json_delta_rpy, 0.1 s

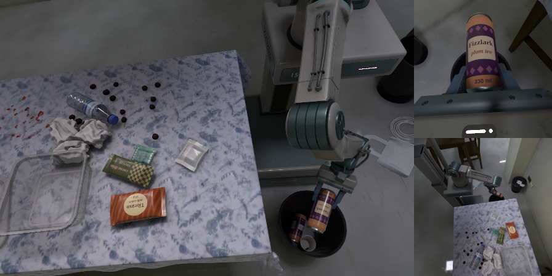R 461 39 505, 56 -30 -77, -48 -88 0, 55. Camera 678 -284 1397, -49 -8 -87, 2 99 -11

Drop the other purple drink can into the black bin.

{"arm": {"position": {"x": -0.5, "y": 3.8, "z": -24.2}, "rotation": {"roll": 0.4, "pitch": 0.5, "yaw": 0.0}, "grip": 0.49}}
